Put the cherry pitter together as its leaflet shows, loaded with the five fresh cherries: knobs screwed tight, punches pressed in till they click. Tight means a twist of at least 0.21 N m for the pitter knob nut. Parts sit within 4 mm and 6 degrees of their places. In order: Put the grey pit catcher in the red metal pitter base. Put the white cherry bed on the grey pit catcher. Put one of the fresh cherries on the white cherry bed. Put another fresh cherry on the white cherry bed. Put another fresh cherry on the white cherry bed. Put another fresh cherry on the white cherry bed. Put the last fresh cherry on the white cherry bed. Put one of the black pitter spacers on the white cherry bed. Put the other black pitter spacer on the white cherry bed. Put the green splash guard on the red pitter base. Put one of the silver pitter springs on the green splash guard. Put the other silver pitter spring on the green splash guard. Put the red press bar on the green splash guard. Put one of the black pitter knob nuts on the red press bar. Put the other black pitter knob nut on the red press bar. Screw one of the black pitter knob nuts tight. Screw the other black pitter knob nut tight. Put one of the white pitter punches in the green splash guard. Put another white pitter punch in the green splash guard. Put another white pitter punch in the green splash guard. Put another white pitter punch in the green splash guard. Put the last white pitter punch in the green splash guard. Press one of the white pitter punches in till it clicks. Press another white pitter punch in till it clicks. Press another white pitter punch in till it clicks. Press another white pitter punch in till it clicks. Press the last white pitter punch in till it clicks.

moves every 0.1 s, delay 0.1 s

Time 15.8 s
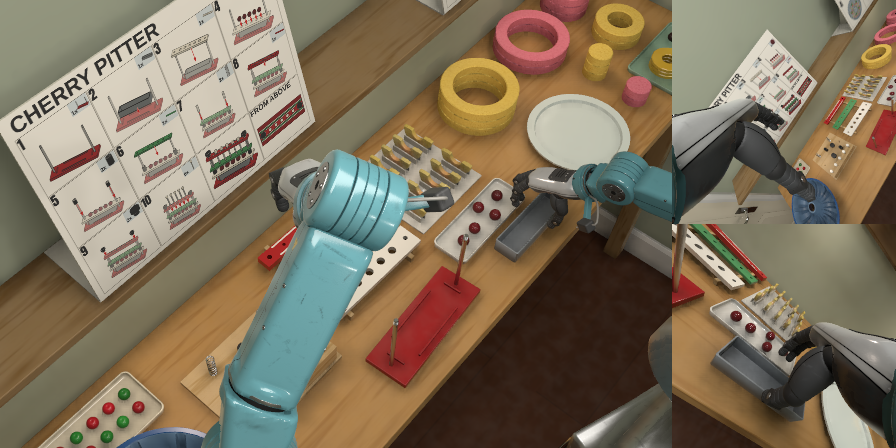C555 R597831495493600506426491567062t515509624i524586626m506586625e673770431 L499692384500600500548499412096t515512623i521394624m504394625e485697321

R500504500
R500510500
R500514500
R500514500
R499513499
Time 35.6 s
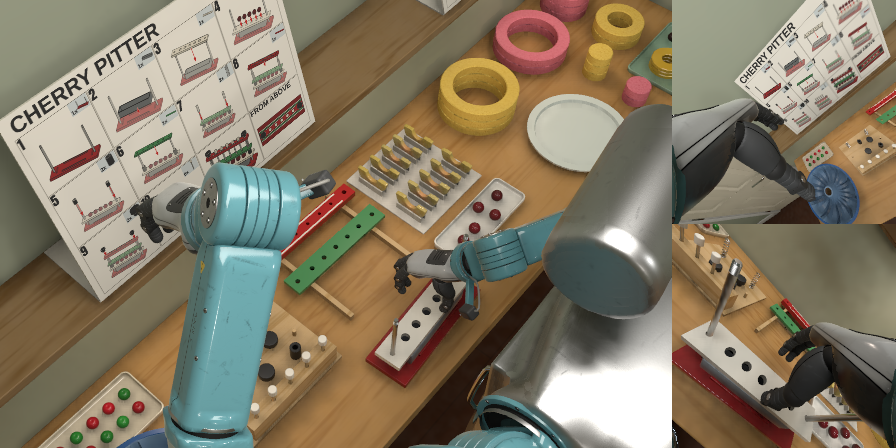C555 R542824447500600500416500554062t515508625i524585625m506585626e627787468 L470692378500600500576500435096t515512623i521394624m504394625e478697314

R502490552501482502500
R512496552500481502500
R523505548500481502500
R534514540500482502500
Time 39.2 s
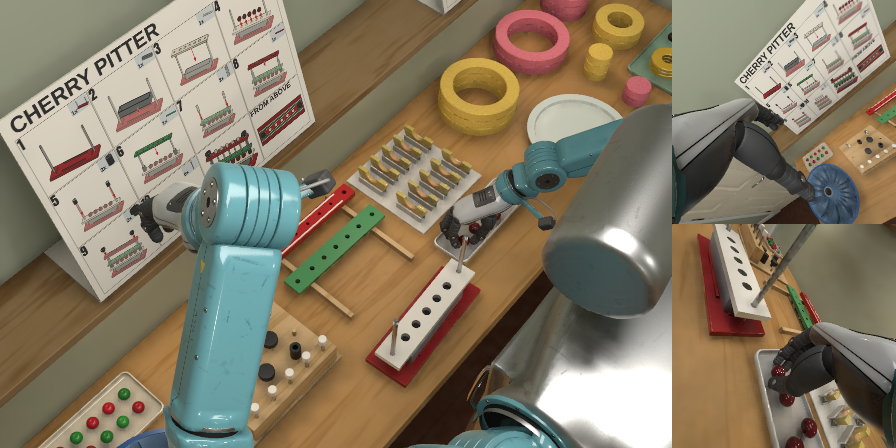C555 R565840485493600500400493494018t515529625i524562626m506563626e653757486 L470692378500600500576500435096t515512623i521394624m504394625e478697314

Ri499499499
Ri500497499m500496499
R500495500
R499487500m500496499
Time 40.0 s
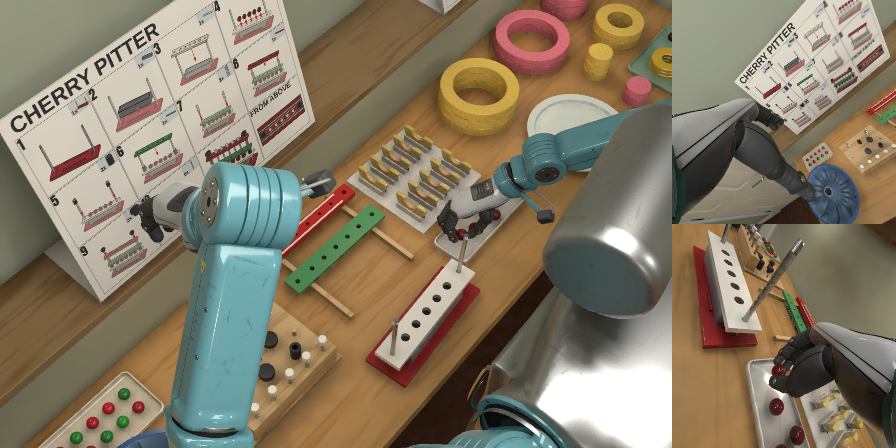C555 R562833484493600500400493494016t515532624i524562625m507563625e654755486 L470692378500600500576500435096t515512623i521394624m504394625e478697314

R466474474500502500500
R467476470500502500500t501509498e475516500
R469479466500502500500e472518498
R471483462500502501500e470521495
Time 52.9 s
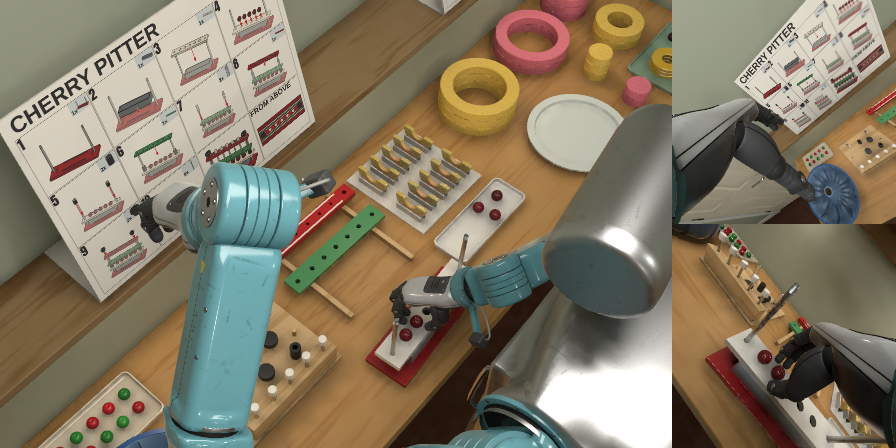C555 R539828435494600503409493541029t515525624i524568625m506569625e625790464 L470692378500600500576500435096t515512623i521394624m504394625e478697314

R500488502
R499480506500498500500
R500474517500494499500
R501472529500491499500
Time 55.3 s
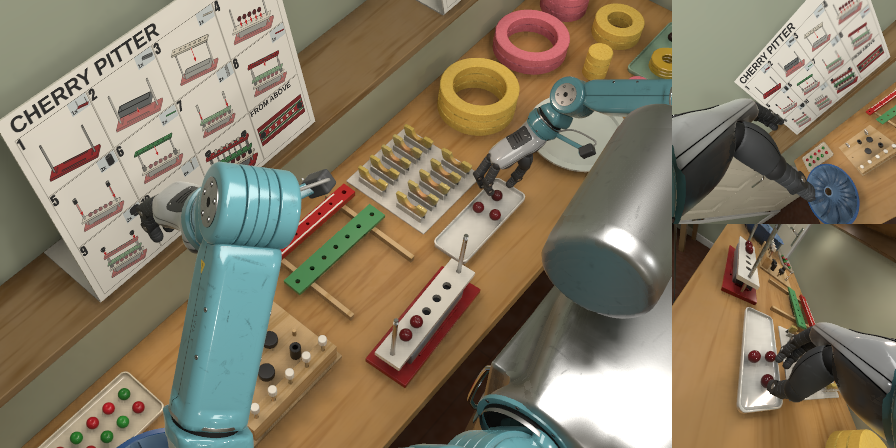C555 R583833511493600497405492470029t515525624i524569625m506569625e658751486 L470692378500600500576500435096t515512623i521394624m504394625e478697314

R500501501
hold
R500500500
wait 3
R500508501
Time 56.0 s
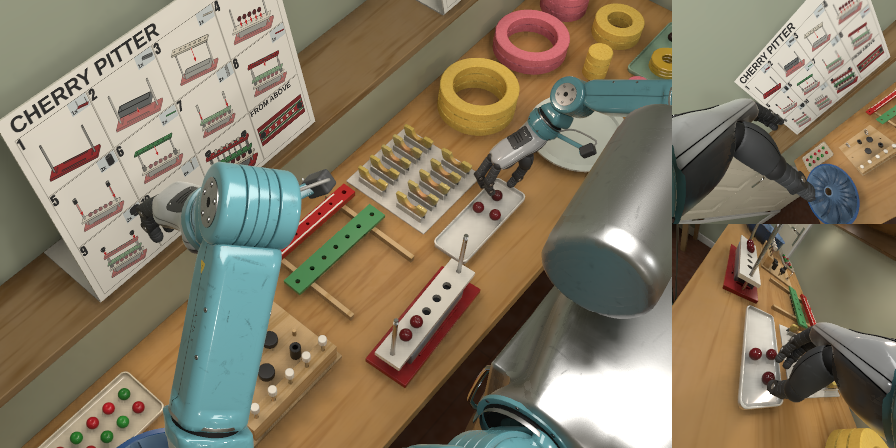C555 R583833512493600498405493470029t515525624i524569625m506569625e658752486 L470692378500600500576500435096t515512623i521394624m504394625e478697314

R500516501
R499519500
R499516500
R500509500
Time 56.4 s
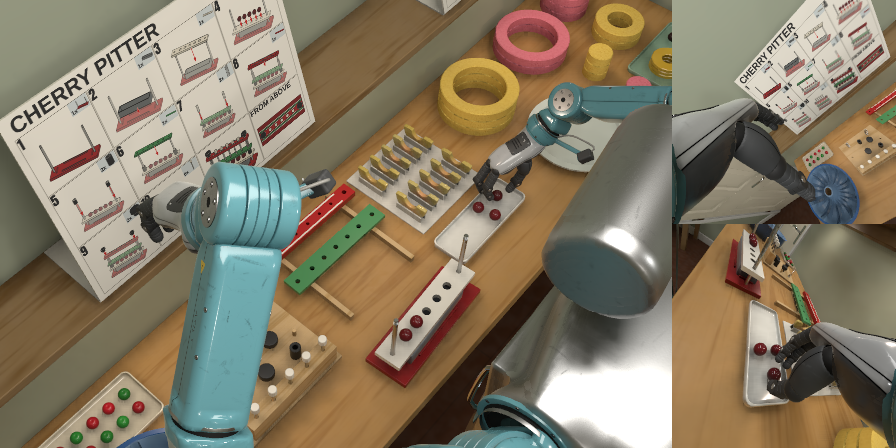C555 R583838512493600497405493470029t515525624i524569625m506569625e656755485 L470692378500600500576500435096t515512623i521394624m504394625e478697314

hold
hold
Rt500502500i500499500m500498500
Rt500504500i500497500m500495500
hold
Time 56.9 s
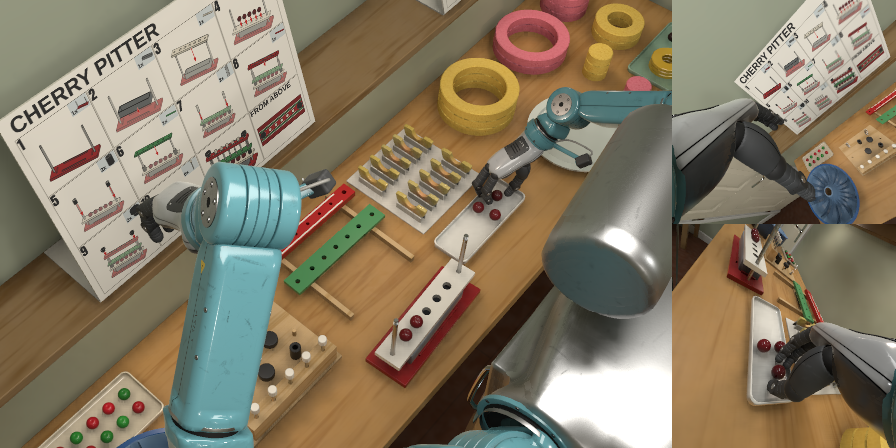C555 R583841512493600498405493470028t515526624i524568625m506568625e655757485 L470692378500600500576500435096t515512623i521394624m504394625e478697314

Rt500504500i500496500m500495500
Rt500503500i500496500m500495500
Rt500503500m500495500
Rt500498500i500496500m501500500
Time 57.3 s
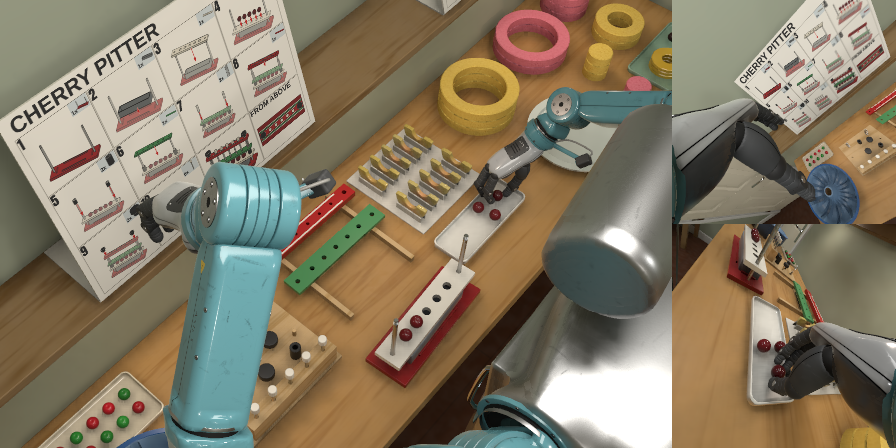C555 R583840512493600498405493470019t515529624i524564625m506563625e655757485 L470692378500600500576500435096t515512623i521394624m504394625e478697314

Ri500496500
Ri500496500
Rt500504499i500501500m500498499
Rt501509499i499500500m499495499
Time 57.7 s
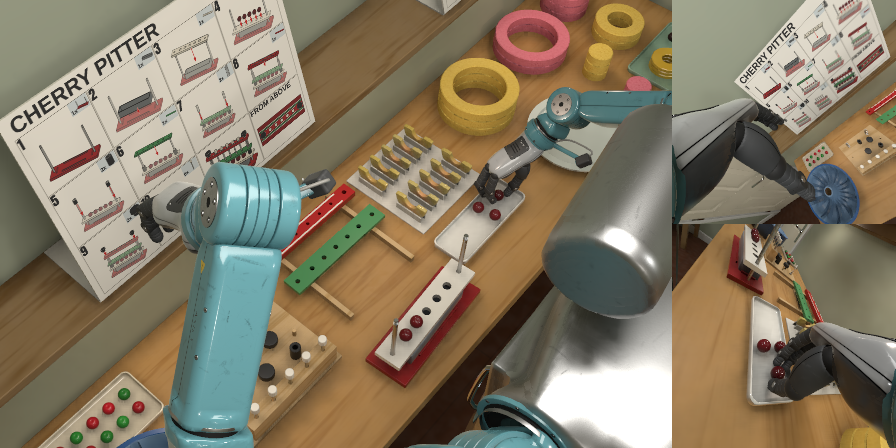C555 R583840512493600498405493470020t515527624i524560625m507563625e655757485 L470692378500600500576500435096t515512623i521394624m504394625e478697314

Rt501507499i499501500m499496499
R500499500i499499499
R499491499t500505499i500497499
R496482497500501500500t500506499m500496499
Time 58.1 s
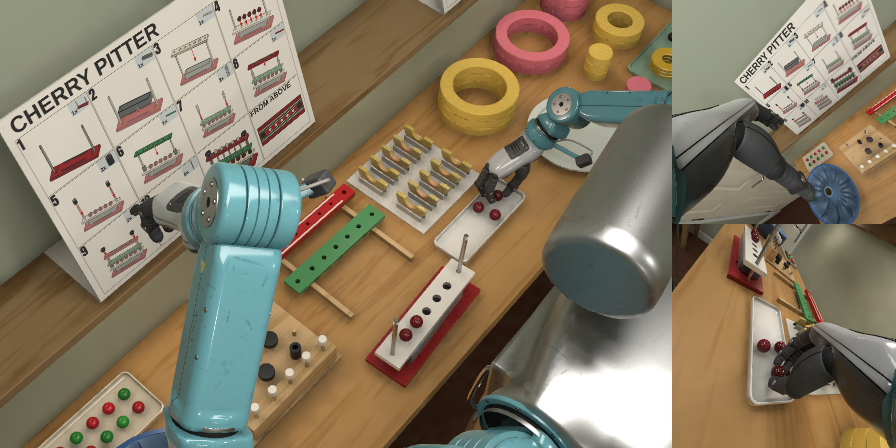C555 R583840512493600497405493470017t515530624i523562625m506562625e655757485 L470692378500600500576500435096t515512623i521394624m504394625e478697314

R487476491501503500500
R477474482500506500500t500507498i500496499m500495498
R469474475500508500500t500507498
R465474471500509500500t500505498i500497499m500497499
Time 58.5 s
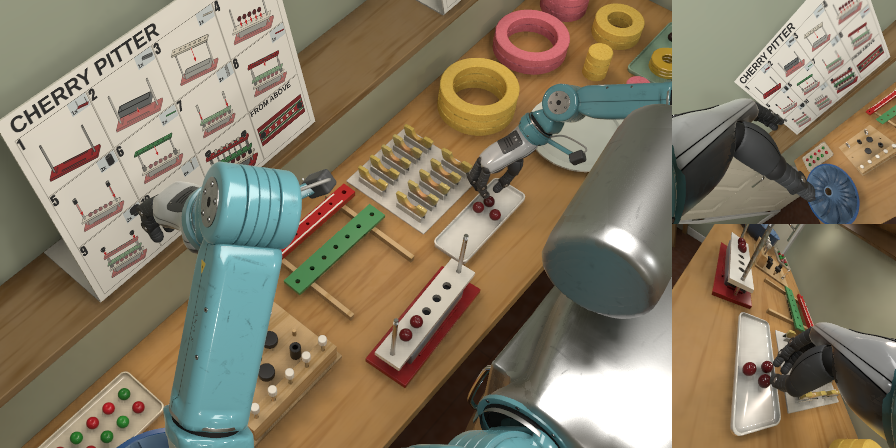C555 R577830507493600499403493476008t516535623i524559624m506557624e657751486 L470692378500600500576500435096t515512623i521394624m504394625e478697314

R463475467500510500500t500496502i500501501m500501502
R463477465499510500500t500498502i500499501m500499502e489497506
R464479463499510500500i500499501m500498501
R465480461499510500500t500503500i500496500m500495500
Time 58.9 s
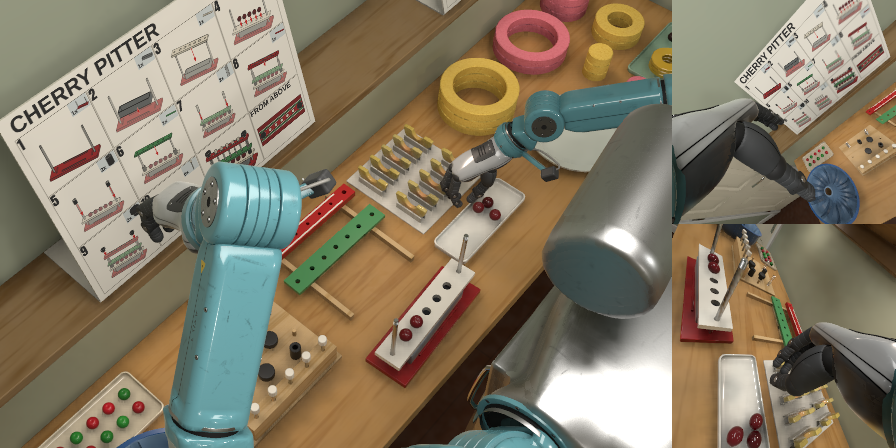C555 R561820493494600500401494489008t515535624i524558625m506557625e655748488 L470692378500600500576500435096t515512623i521394624m504394625e478697314

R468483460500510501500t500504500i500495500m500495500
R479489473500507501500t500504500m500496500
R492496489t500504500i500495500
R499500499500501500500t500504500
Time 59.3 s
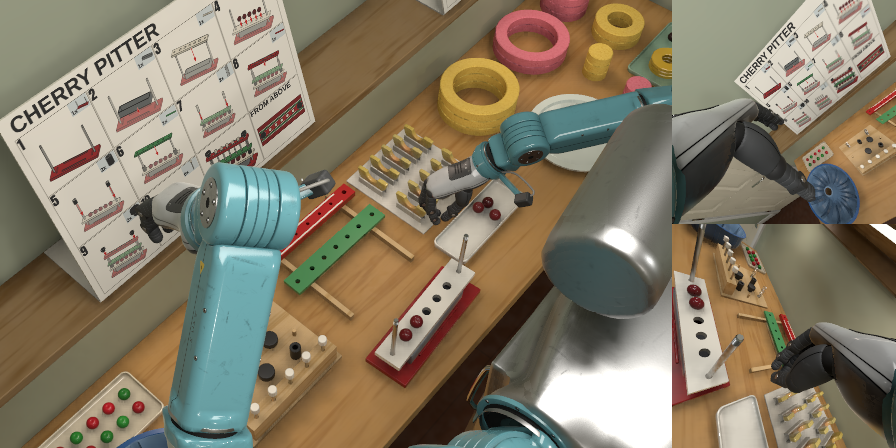C555 R550814480493600500400493501000t516539624i524553625m506551625e648754489 L469692378500600500576500435096t515512623i521394624m504394625e478697314

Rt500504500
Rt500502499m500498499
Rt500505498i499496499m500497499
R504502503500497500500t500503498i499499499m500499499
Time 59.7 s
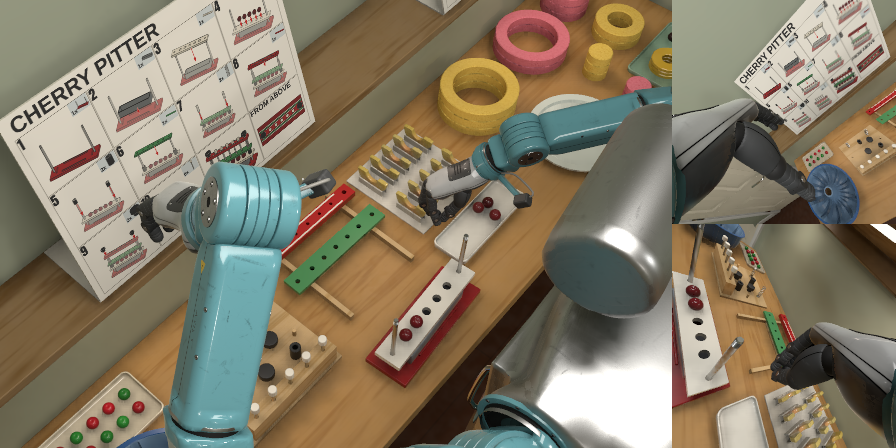C555 R550814479493600500400493501000t516541624i524551626m506551625e648755489 L470692378500600500576500435096t515512623i521394624m504394625e478697314

R512506507500493500500t500494500i501509501m500508500
R520511513500488500500t500486501i500511500m500513501
R527514518500484500500t500484501i500514500m500517501
R530516522500482500500i500512499
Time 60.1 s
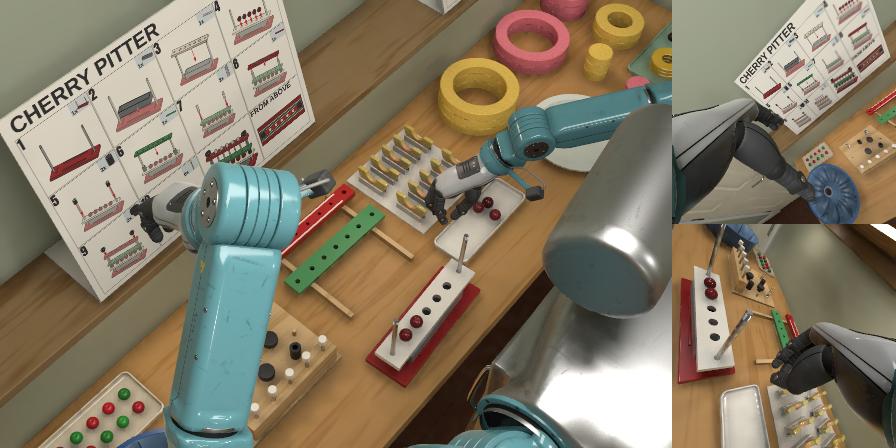C555 R556817483493600500401493488010t515533624i524558626m506559625e651751489 L470692378500600500576500435096t515512623i521394624m504394625e478697314

R531516523500481500500
R531516522500480500500
R530517521500480500500
R528518520500480500500
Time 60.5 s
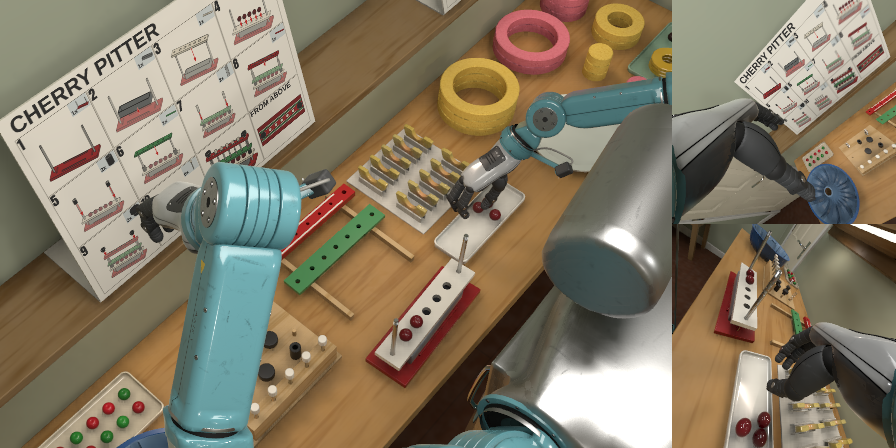C555 R569824492494600498408493462028t515525624i524568625m506568626e655748488 L470692378500600500576500435096t515512623i521394624m504394625e478697314

R526519518500481500500
R521517514500484500500
R514513509500489500500
R507508505500494500500
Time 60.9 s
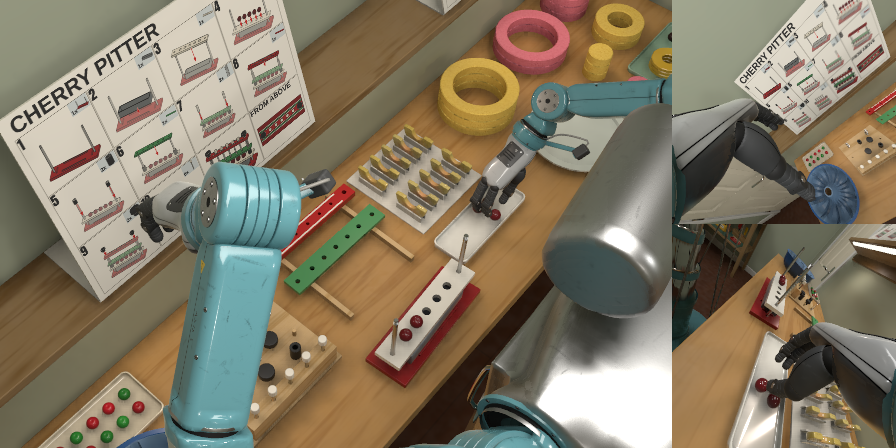C555 R579832499494600496420493441029t515525624i524569625m506568626e654751488 L470692378500600500576500435096t515512623i521394624m504394625e478697314

R503504503
R501501501500499499500
hold
hold
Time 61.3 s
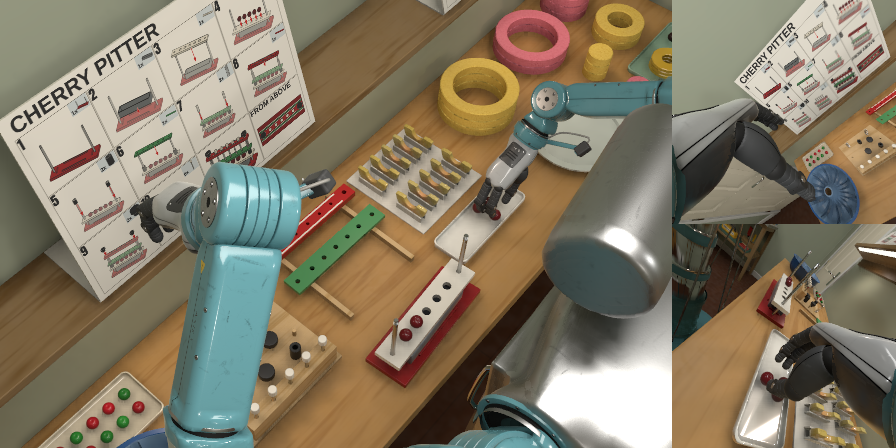C555 R581833500495600495422493437029t515525624i524569625m506568626e653753488 L470692378500600500576500435096t515512623i521394624m504394625e478697314

R501508500
R502516500
R502519500
R501516500
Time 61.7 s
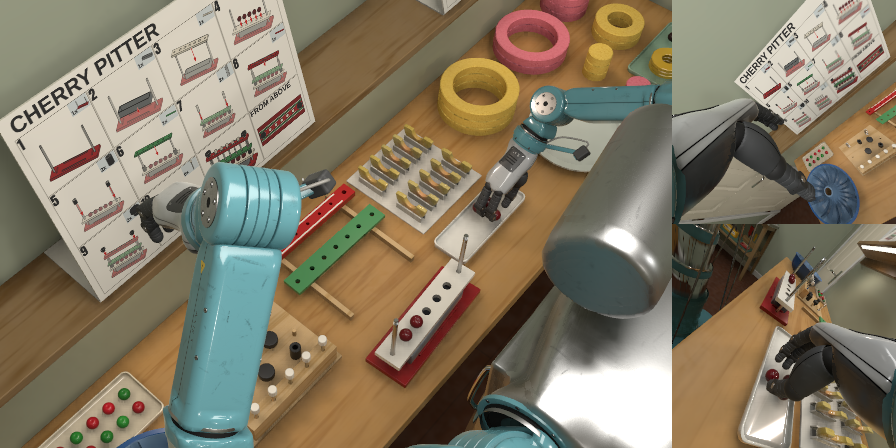C555 R581837500495600495422493437029t515525624i524569625m506568626e652755487 L470692378500600500576500435096t515512623i521394624m504394625e478697314

R500509500
hold
hold
R500500500t500504500i500499501m500496500
Rt500506500i500497501m500494500
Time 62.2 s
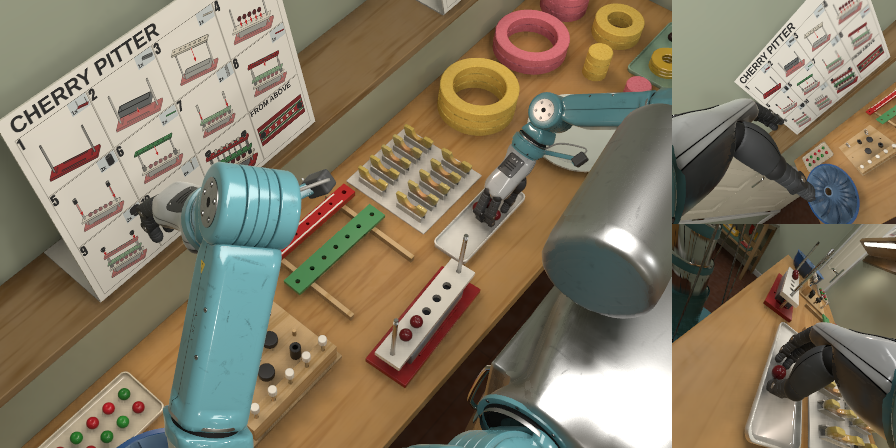C555 R581841500495600495422493437029t515525624i524569625m506568626e650757487 L470692378500600500576500435096t515512623i521394624m504394625e478697314

Ri500496500
Rt500505500i500494500m500494500
Rt499500500i500494500m500499500
Ri500494500m500499499
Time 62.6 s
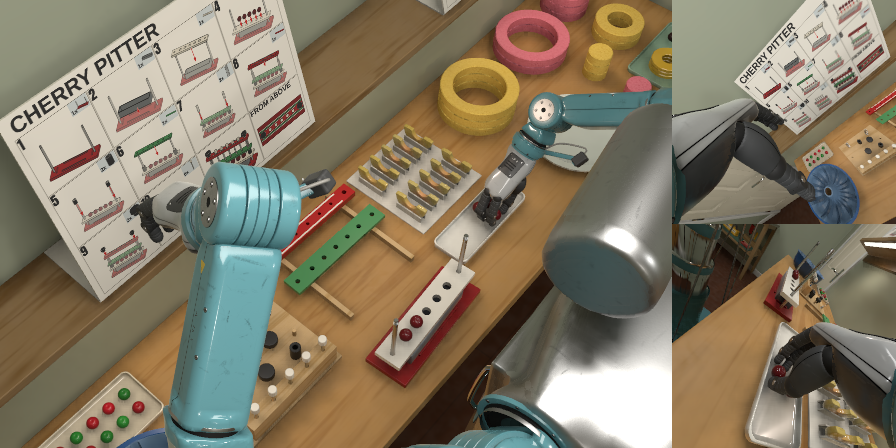C555 R581841500495600496422493437019t516530625i524565625m506563626e650757487 L470692378500600500576500435096t515512623i521394624m504394625e478697314

Ri499494500
Rt500502499i499497499m500498499
Rt501507498m500497499
Rt502512497i499497498m500495498
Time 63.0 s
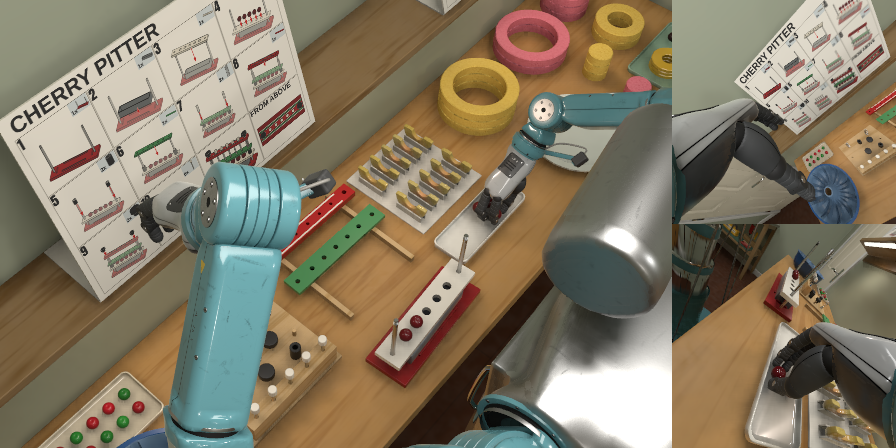C555 R581841500495600496422493437018t515528625i524559626m506563625e650757487 L470692378500600500576500435096t515512623i521394624m504394625e478697314

R500499500t502513497i499495498m500494498
R499491500500501500500t501510498i499495499m500495498
R497481499500503500500t500507498i499496499
R488475493500507500500
